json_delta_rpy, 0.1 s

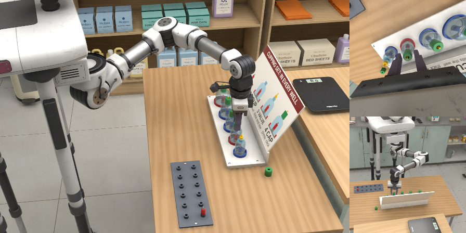R 699 -194 95, 0 -1 -100, 36 93 -1, 32. Base. Camera 163 -1193 991, 24 76 -61, 95 -31 -2

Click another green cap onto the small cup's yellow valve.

{"arm": {"position": {"x": 0.2, "y": 0.0, "z": -1.0}}}
